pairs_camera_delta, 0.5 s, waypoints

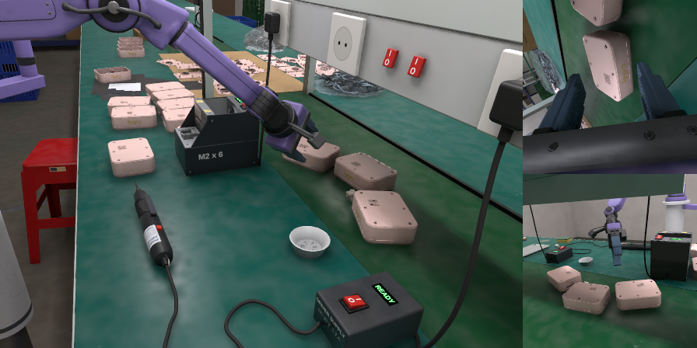R 97 -68 855, 44 25 86, -40 92 -7, 60. Camera 441, 4 -88 -47

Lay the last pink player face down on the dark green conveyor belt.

done
